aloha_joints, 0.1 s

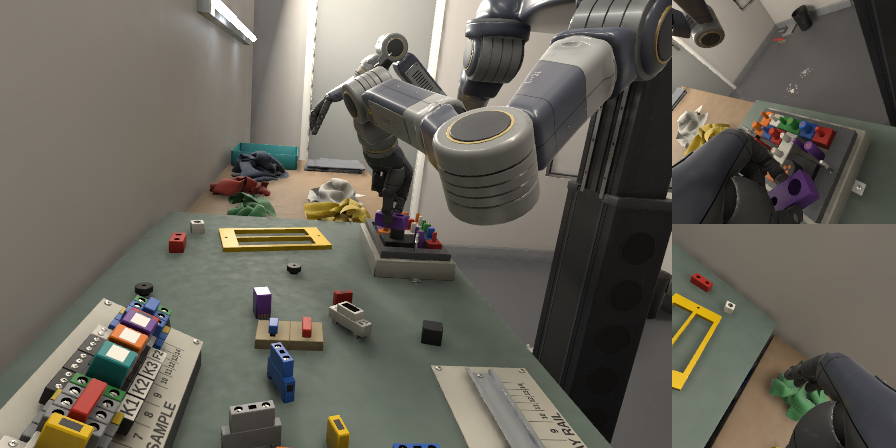R joints 92 52 -60 122 60 -95 7, 381 -370 1075, 0 0 -100, 100 0 0, 96, tips 15 -12 123, 21 106 124, 4 106 125, -13 107 122, -28 104 102. L joints 33 60 -89 106 90 -76 -54, 298 -4 965, 0 0 -100, 54 84 0, 11, tips 15 -30 124, 15 -66 125, 7 -45 63, -10 -43 56, -22 -41 51. Torso joints 649. Base. Camera 470 817 1179, -8 -96 -28, -99 6 8
[0.574, 1.045, -1.554, 1.845, 1.576, -1.325, -0.938, 0.11, 0.015, -0.030, 0.124, 0.015, -0.066, 0.125, 0.007, -0.045, 0.063, -0.010, -0.043, 0.056, -0.022, -0.041, 0.051, 1.612, 0.915, -1.040, 2.131, 1.049, -1.658, 0.131, 1.00, 0.015, -0.012, 0.123, 0.021, 0.106, 0.124, 0.004, 0.106, 0.125, -0.013, 0.107, 0.122, -0.028, 0.104, 0.102, 0.649, 0.000, 0.000, 0.000]

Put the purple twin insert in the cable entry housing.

[0.491, 1.063, -1.539, 1.802, 1.635, -1.378, -1.051, 0.00, 0.016, -0.051, 0.117, 0.018, -0.044, 0.118, 0.007, -0.044, 0.064, -0.010, -0.043, 0.056, -0.021, -0.041, 0.052, 1.611, 0.915, -1.039, 2.130, 1.050, -1.659, 0.131, 1.00, 0.015, -0.012, 0.123, 0.021, 0.106, 0.124, 0.004, 0.106, 0.125, -0.013, 0.107, 0.122, -0.028, 0.104, 0.102, 0.648, 0.000, 0.000, 0.000]
